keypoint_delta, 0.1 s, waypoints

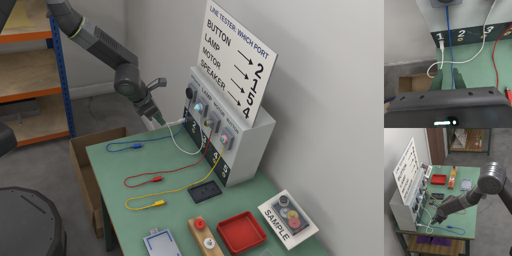R -16 783 888, 49 84 23, 42 0 -91, 26. Base. Camera 1635, 9 67 73, 99 -13 0

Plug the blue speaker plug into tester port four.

R436511455505498498503498497 B500500500
